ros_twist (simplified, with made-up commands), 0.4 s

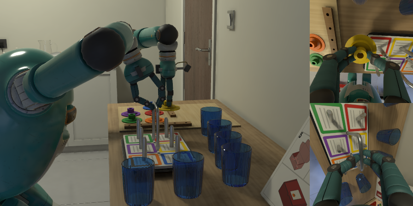R 431 -175 173, 41 0 -91, 91 -1 41, 4, tips 0 -11 145, 12 10 146, -12 10 146. L 503 2 138, 1 0 -100, 0 -100 0, 21, tips 0 19 145, 12 -19 146, -12 -19 146. Base. Camera 287 -1294 436, 13 97 -22, 99 -13 -1

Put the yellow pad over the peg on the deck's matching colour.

right_twist: {linear: {x: 0.002, y: -0.002, z: -0.006}, angular: {x: 0.00, y: 0.00, z: 0.00}}
right_gripper: {position: 0.000}
right_thumb: {thumb_x: 0.000, thumb_y: 0.000, thumb_z: 0.000}
right_index: {index_x: 0.000, index_y: 0.000, index_z: 0.000}
right_middle: {middle_x: 0.000, middle_y: 0.000, middle_z: 0.000}
left_twist: {linear: {x: 0.000, y: 0.000, z: 0.000}, angular: {x: 0.00, y: 0.00, z: 0.00}}
left_gripper: {position: 0.006}
left_thumb: {thumb_x: 0.000, thumb_y: 0.000, thumb_z: 0.000}
left_index: {index_x: 0.000, index_y: 0.000, index_z: 0.000}
left_middle: {middle_x: 0.000, middle_y: 0.000, middle_z: 0.000}
cmd_vel: {linear: {x: 0.000, y: 0.000}, angular: {z: 0.000}}
